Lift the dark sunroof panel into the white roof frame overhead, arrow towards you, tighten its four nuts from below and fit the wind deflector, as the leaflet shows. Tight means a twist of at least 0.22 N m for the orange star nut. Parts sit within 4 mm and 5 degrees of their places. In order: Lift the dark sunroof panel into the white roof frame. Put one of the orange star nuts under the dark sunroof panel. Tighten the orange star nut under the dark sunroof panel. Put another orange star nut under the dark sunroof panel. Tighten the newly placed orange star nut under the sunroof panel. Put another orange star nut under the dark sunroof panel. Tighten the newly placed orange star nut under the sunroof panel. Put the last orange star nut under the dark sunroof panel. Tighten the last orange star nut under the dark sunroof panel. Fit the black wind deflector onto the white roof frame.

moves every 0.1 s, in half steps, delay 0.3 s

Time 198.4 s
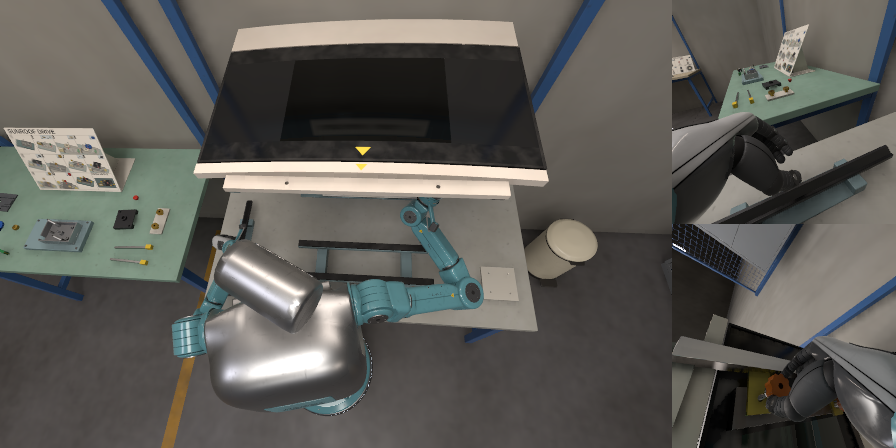C564 R566677377500400500586500551016t515526624i515569625m507545562e575753312 L370800382503585552600501493023t515472624i522434625m504435626e363788296

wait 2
R500498500
R498496501
R498494501
R498494501
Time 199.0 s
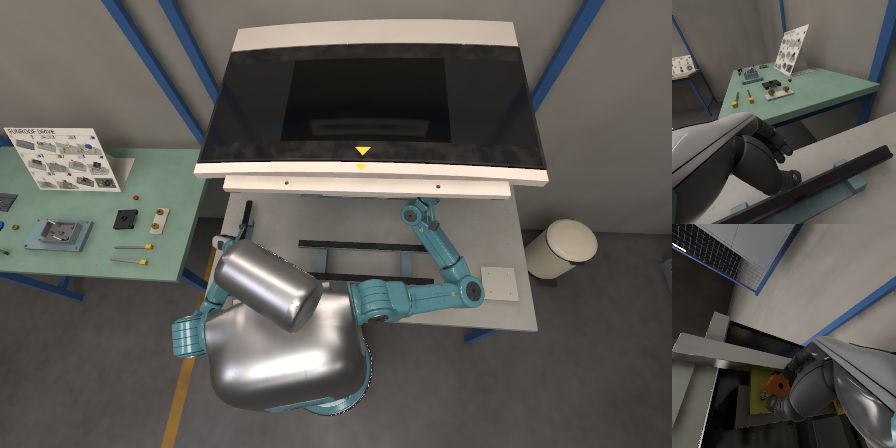C564 R566676377500400500586500551016t515526624i515569625m507545562e576752312 L370800382503585552600501493023t515472624i522434625m504435626e363788295

hold
hold
hold
R500498500
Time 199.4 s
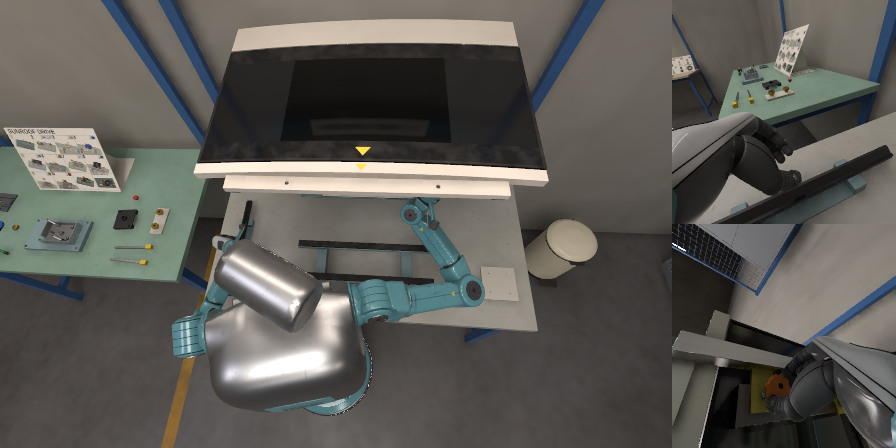C564 R566675377500400500586500551016t515526624i515569625m507545562e576752313 L370800382503585552600501493023t515472624i522434625m504435626e363788296

R499496498
R499494498
R499492498
R500490500
R500488500
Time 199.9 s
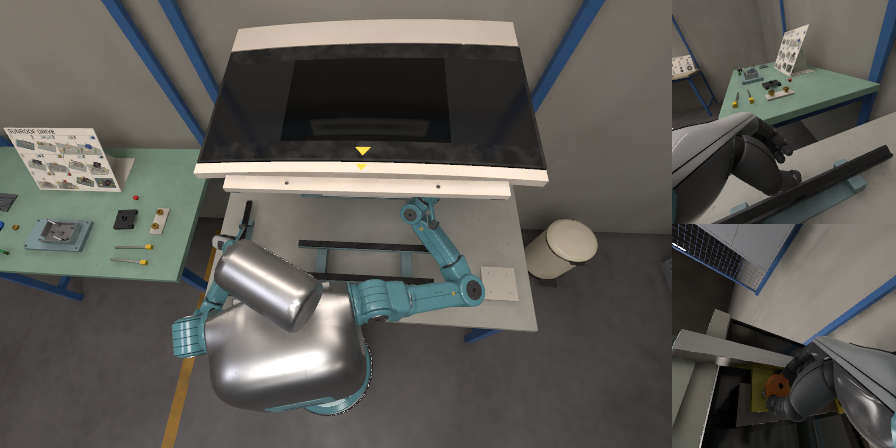C564 R566674377500400500586500551016t515526624i515569625m507545562e576751313 L370800382503585552600501493023t515472624i522434625m504435626e363788296

R500488500
R500490500
R500492500
R500492500t501508499
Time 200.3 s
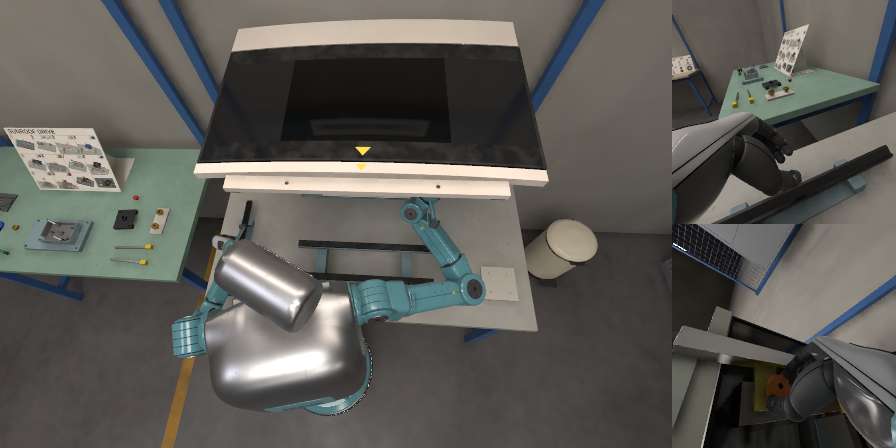C564 R566672377500400500586500551016t515526624i515569625m507545562e576750314 L370800382503585552600501493023t515472624i522434625m504435626e363788296

R499494498500492500500
R500500500500500500500
R500498500
hold
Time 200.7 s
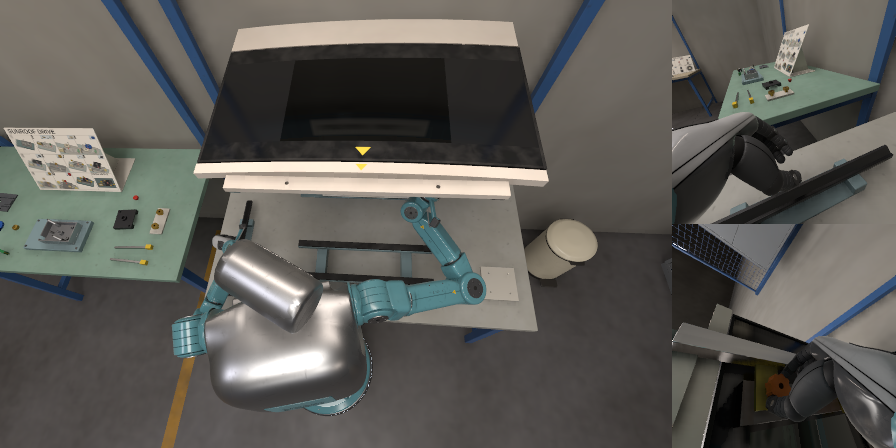C564 R566671377500400500585500553017t515525624i515569625m507545562e576750314 L371800382503585552600501493023t515472624i522434625m504435626e363788296

R499496498
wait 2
R499494498500484500500
R499494498500470500500
R499494498500462500500
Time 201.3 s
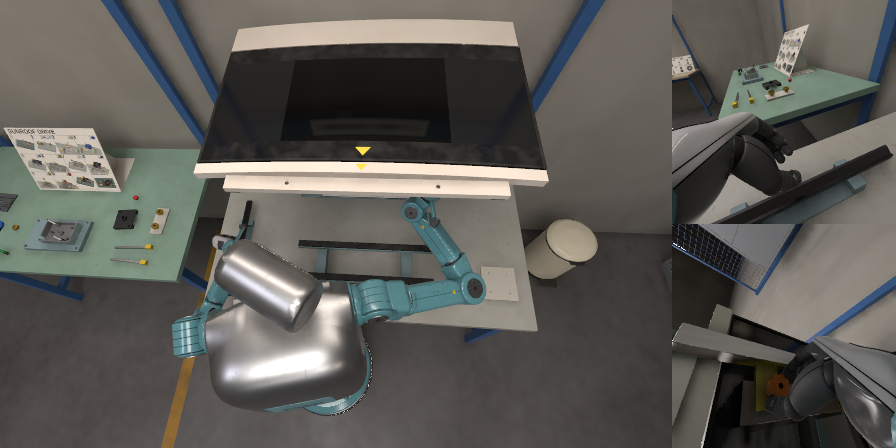C564 R566671377500400500586500551017t515525624i515569625m507545562e576750314 L371800382503585552600501493023t515472624i522434625m504435626e363788296

R499496498500462500500
R499496498500462500500
R499496498500462500500
R499496498500462500500
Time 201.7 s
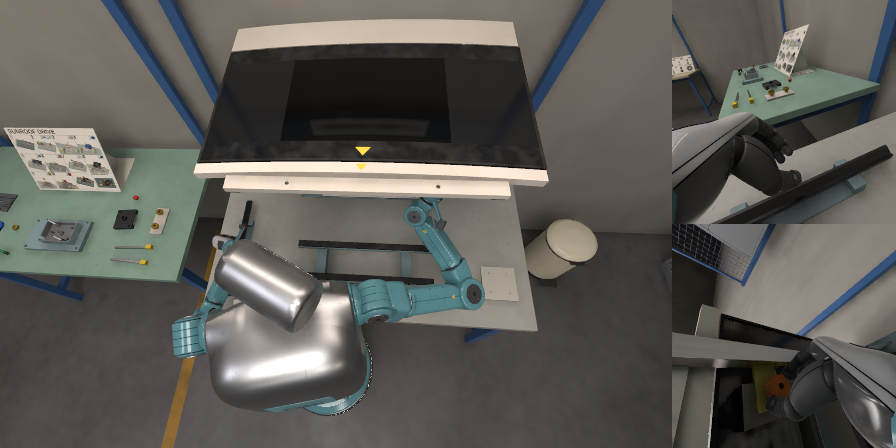C564 R566671377500400500573500568017t515525624i515568625m507545562e575755309 L371800382503585552600501493023t515472624i522434625m504435626e363788296

R499496498500464500500
R499496498500478500500
hold
hold
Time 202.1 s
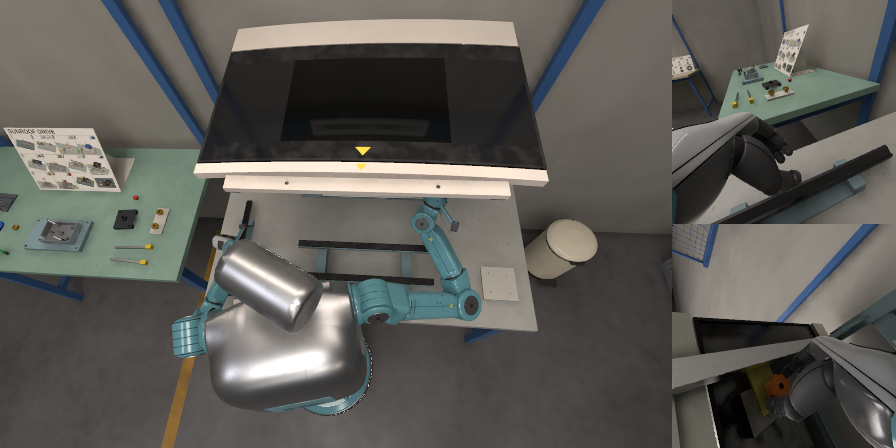C564 R566671377501400500552500585017t514525624i515569625m507545562e573759303 L371800382503585552600501493023t515472624i522434625m504435626e363788296

R499500498
Rt503509498
hold
hold
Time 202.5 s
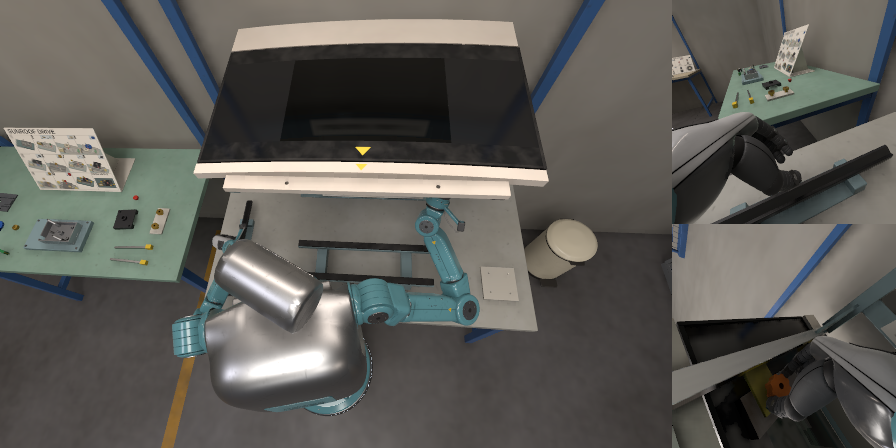C564 R566671376501400500546500589016t514525624i515569625m507545562e573760302 L371800382503585552600501493023t515472624i522434625m504435626e363788296

hold
hold
hold
hold
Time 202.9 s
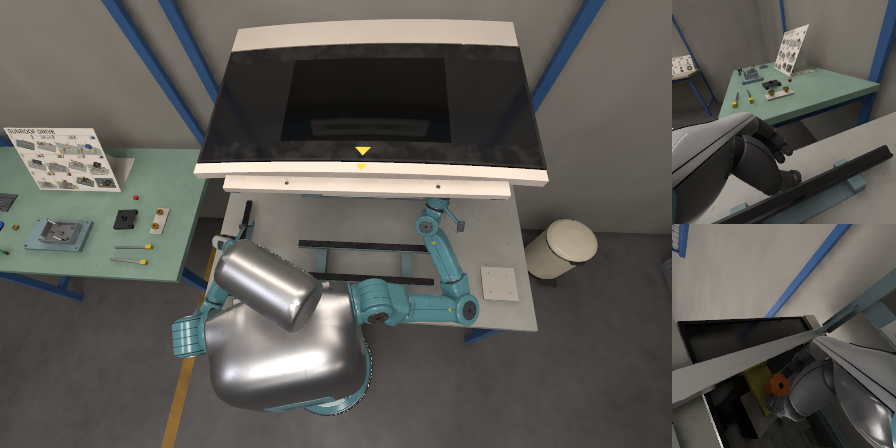C564 R565671376501400500547500588018t515524624i515571625m507545562e573760302 L371800382503585552600501493023t515472624i522434625m504435626e363788295

Rt501508498
Rt500504499i500496499
Rt500499500i500501500
hold
Rt500498500i500501500
R500500500t500498500i500502500
Rt500497500i500502500
Ri500502500
Rt500498500i500501500m500499503
R497500490500490500500t500498500m500499506
R490500476501476497500m500500507
R473500474501476497500m500500506
R450498486501484497500m500500505
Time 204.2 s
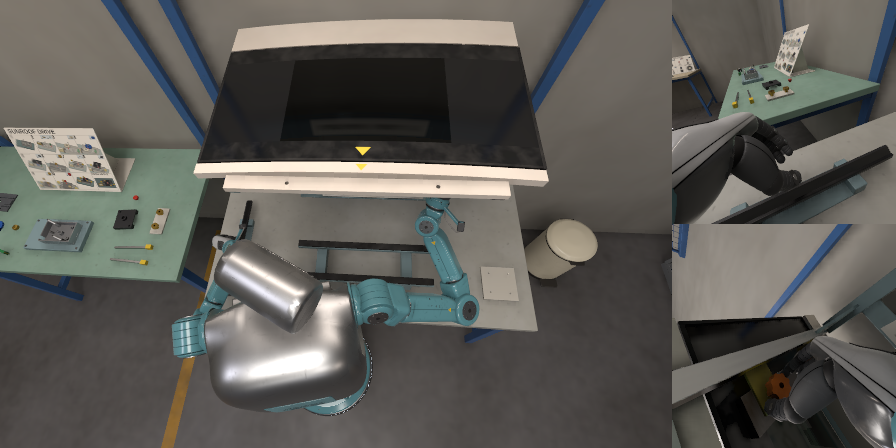C564 R565671376501400500544500590023t515521624i515574625m507544565e572761302 L370800382503585552600501493023t515472624i522434625m504435626e363788295

R460496519i501489499
R500496558i501489499
R537500559i500498500e508484533
R553502520m500500501
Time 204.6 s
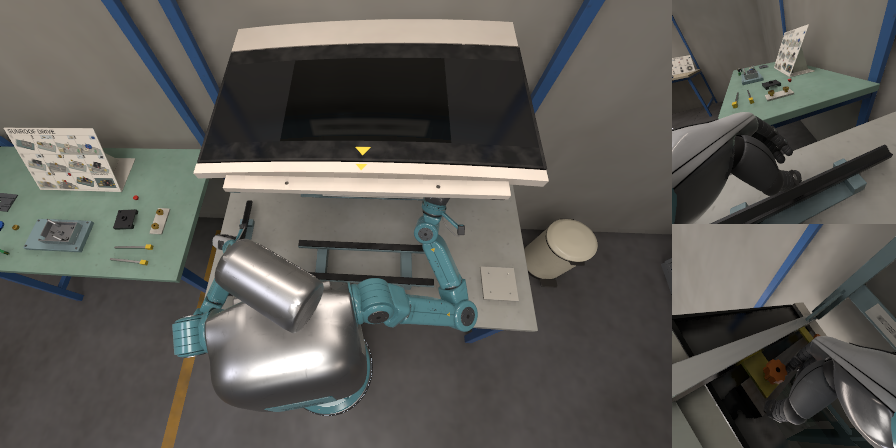C564 R558671374499400500533500594024t515520624i515575625m507544572e572761301 L370800382503585552600501493023t515472624i522434625m504435626e363788296

R557500487i500502500
R567500484t505503500i500501500
R550502471t510507500
R508504442t510512500
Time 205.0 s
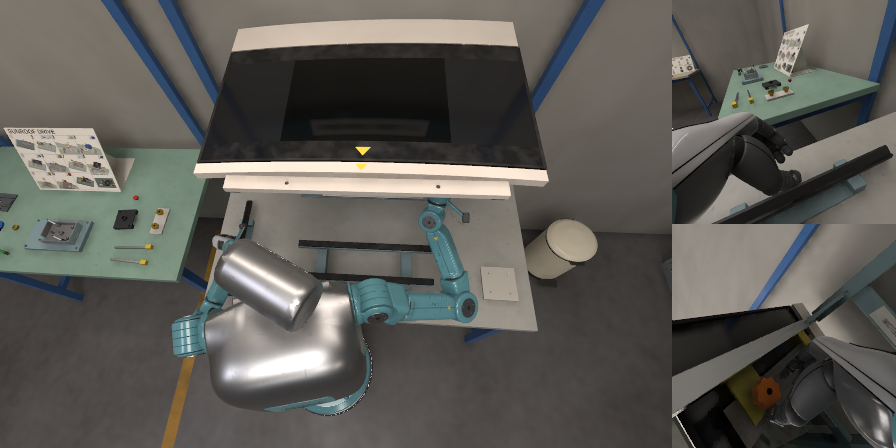C564 R566671380498400500533499594029t507514624i515573625m507544573e571761303 L370801382503585552600501493023t515472624i522434625m504435626e363788295

R462500443t503505500m500500501
R444496480t499500500
R443500510
R428498515
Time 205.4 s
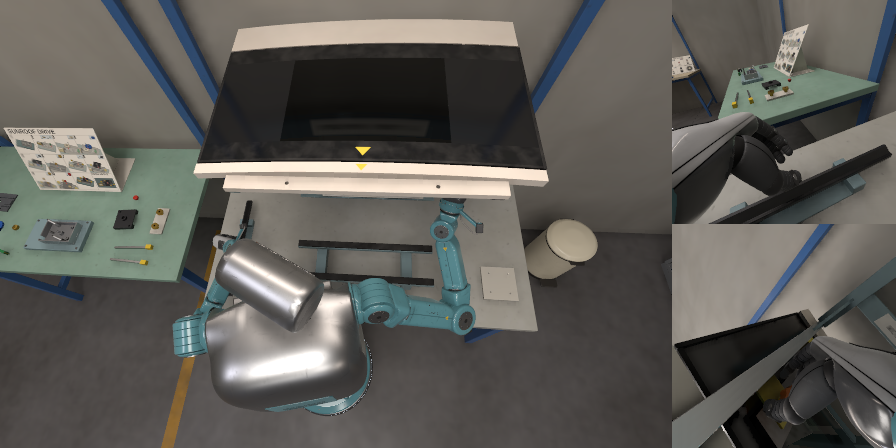C564 R569671371499400500533500594022t517522624i515573625m507544574e570764295 L371800382503585552600501493023t515472624i522434625m504435626e363788296

R442494527i498490499e519472535
R493494555i500488499
R541500557i500497500
R557502522i500501500
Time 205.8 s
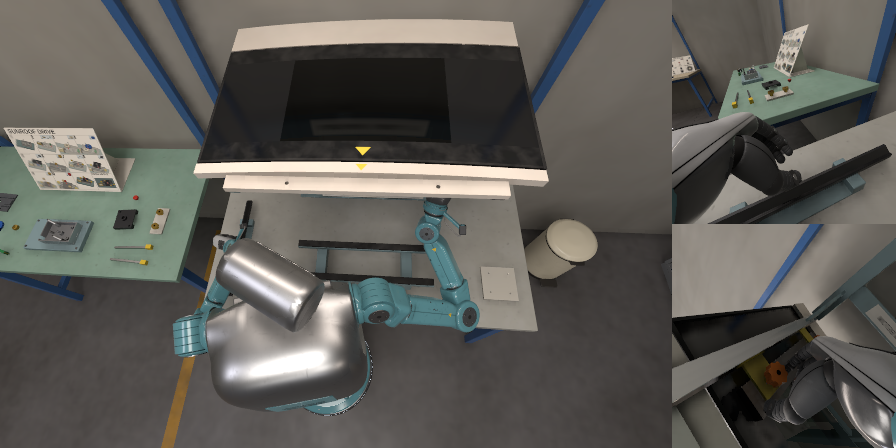C564 R558671375499400500533500594024t515520624i515575625m507544574e573760300 L370801382503585552600501493023t515472624i522434625m504435626e363788296

R557500490
R565500485
R550502471t510508500
R508504442t509512500
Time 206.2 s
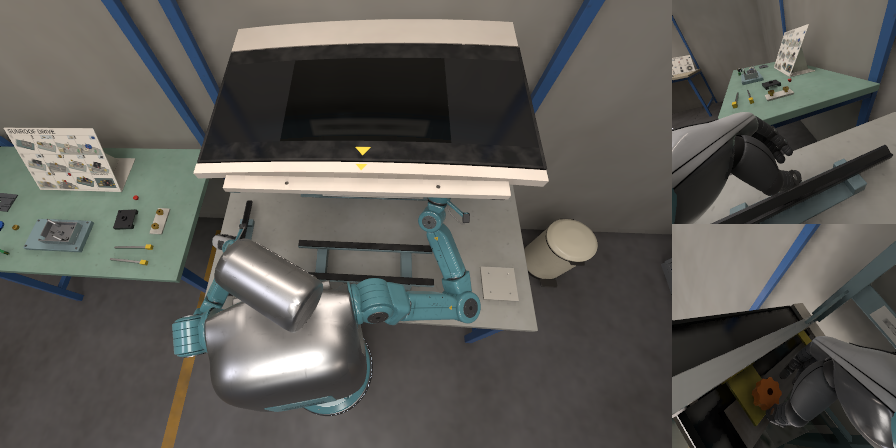C564 R566670380498400500533499594030t507514624i515573625m507544574e573760303 L370801382503585552600501493023t515472624i522434625m504435626e363788296

R462500443t503505500
R444496480t499500500e509484488
R443500510e516474516
R428498515
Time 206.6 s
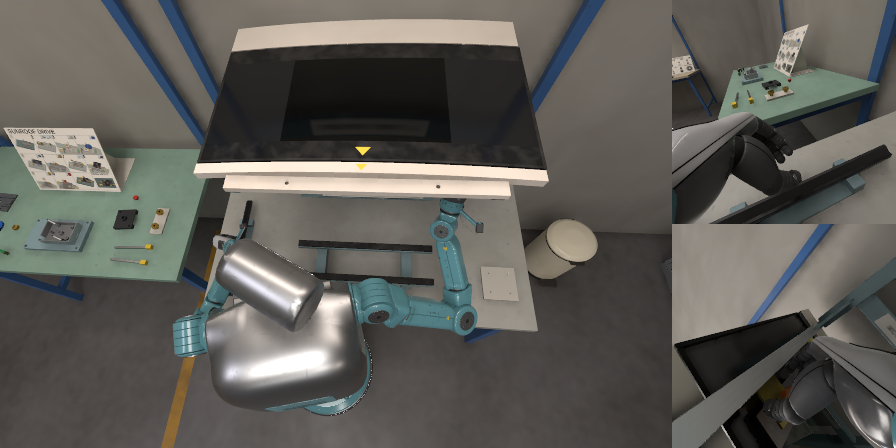C564 R569671371499400500533500594022t517522624i515574625m507544574e571763294 L371800382503585552600501493023t515472624i522434625m504435626e363788296

R443496529i498490499
R494494557i499487499
R540500556i500497500
R553502520i500501500
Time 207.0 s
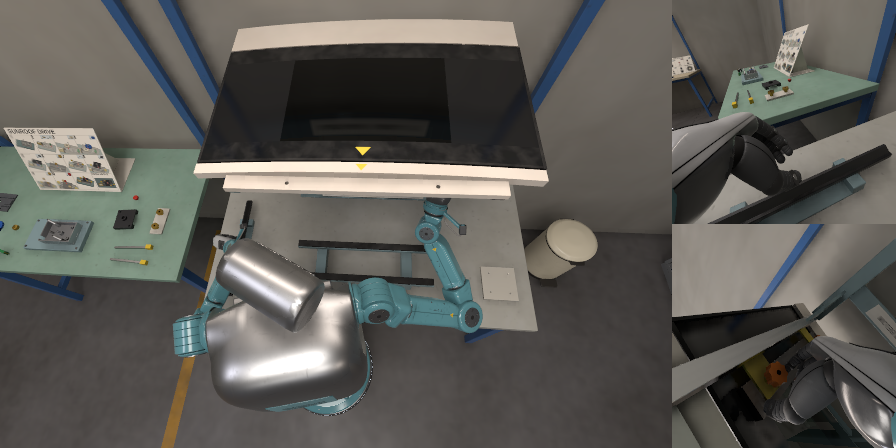C564 R558671375499400500533500594024t516520624i515575625m507544574e574758299 L370801382503585552600501493023t515472624i522434625m504435626e363788296

R557500490
R568500485e491518477
R552502470t509507501
R508504442t509512500
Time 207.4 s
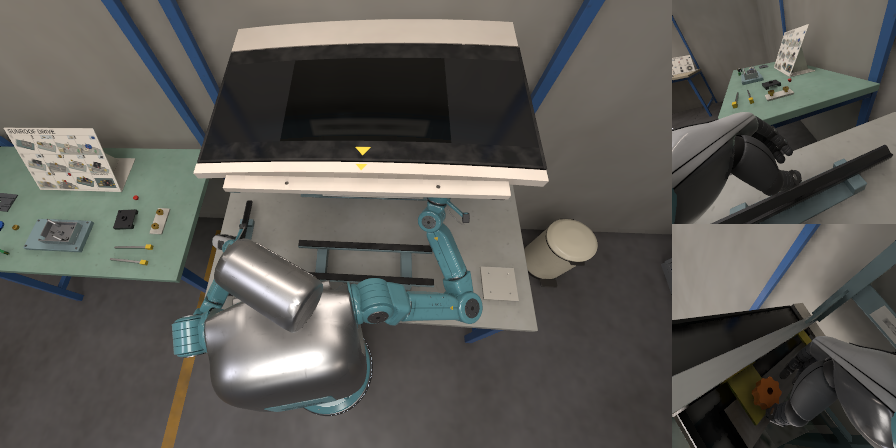C564 R566670380498400500533499594029t507514624i515573625m507544574e573759302 L370801382503585552600501493023t515472624i522434625m504435626e363788295

R462498443t503505500
R444496480t499500500
R442500511
R426500516
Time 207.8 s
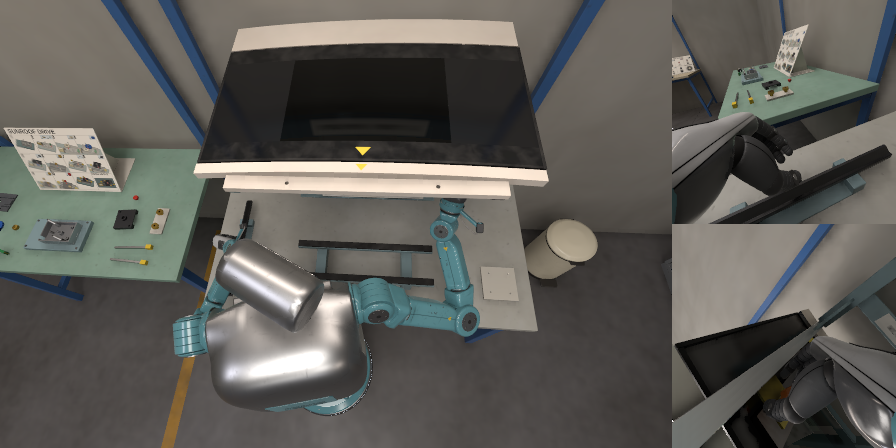C564 R569671371499400500533500594022t517522624i515573625m507544574e572761293 L371800382503585552600501493023t515472624i522434625m504435626e363788296

R443496529i498490500e517470536
R494494557i500488500e517466545
R541500557i500497500e509480532
R554502521i500501500
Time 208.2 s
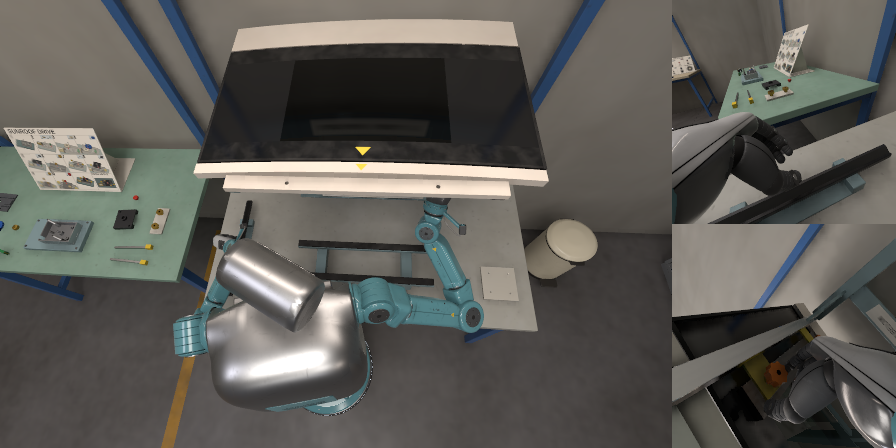C564 R558670375499400500533500594024t515520624i515575625m507544574e575757299 L370801382503585552600501493023t515472624i522434625m504435626e363788296

R556500488
R567500484t506503500
R552502470t510507500
R508504442t510512500
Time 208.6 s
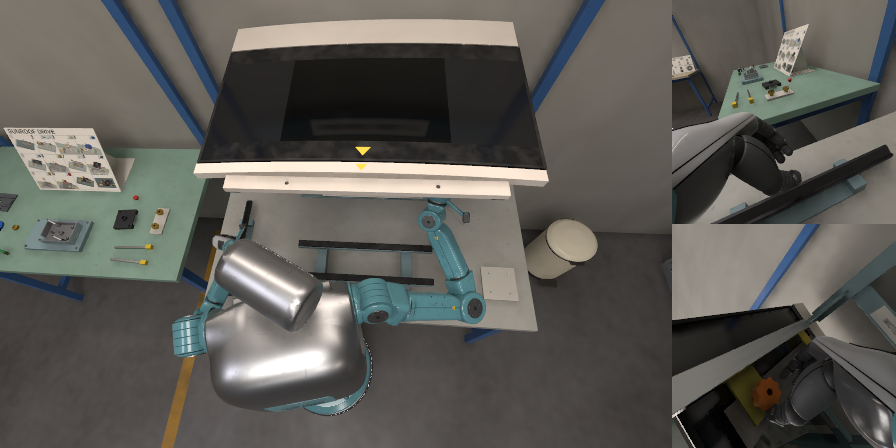C564 R566670380498400500533499594029t507514624i515573626m507544574e575756301 L370801382503585552600501493023t515472624i522434625m504435626e363788296

R462500443t503505500
R444496480t499500500
R443500510e517472520
R428498515
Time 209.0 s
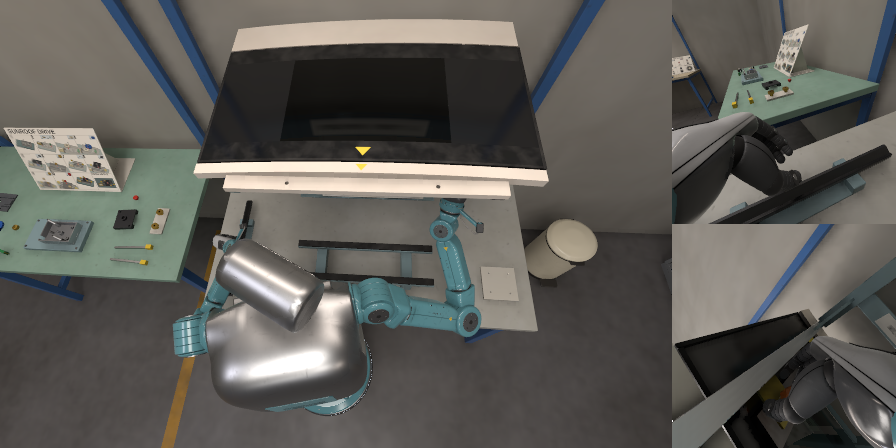C564 R569670371499400500533500594022t517522624i515574626m507544574e572761293 L371800382503585552600501493023t515472624i522434625m504435626e363788296

R443496529i499490499
R494494557i499487498
R541500557i500497499
R554502521
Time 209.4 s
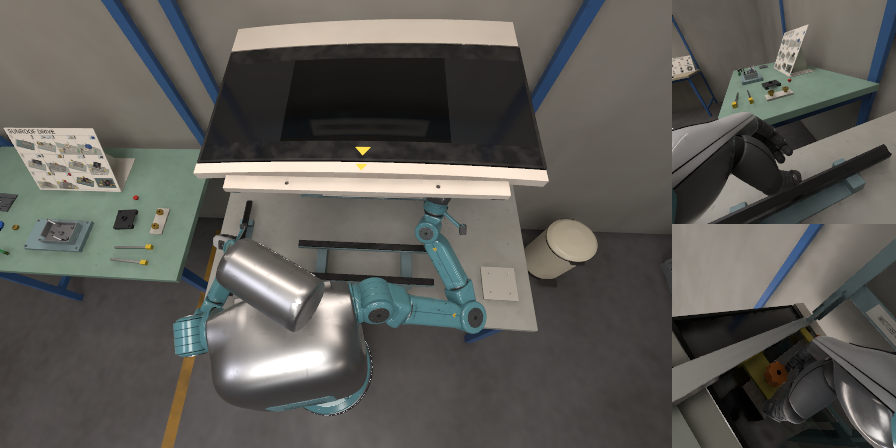C564 R558670375499400500533500594024t516520624i515576626m507544574e576755298 L370801382503585552600501493023t515472624i522434625m504435626e363788296

R556500488i500502501
R567500484e489520474
R552502470t510507500e490518467
R506504443t509512500e487520447
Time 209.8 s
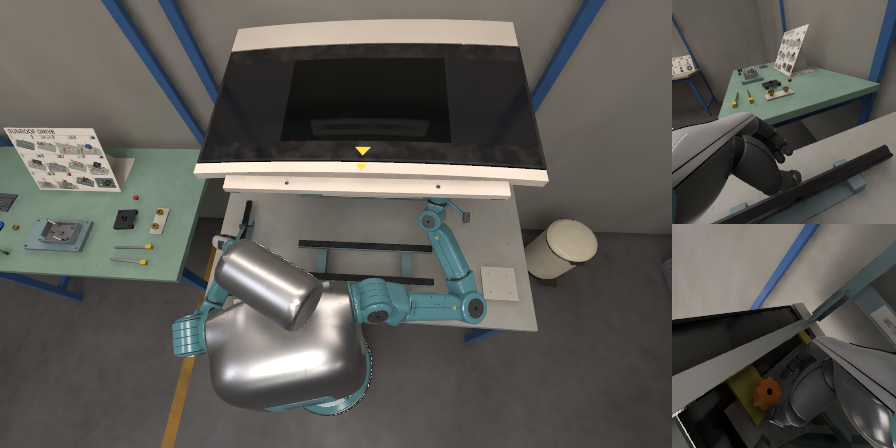C564 R566670380498400500533499594029t507514624i515573625m507544574e575756301 L370801382503585552600501493023t515472624i522434625m504435626e363788296

R460500444t502505500e492510458
R444496480t499500500e506488494
R443498510
R428498515
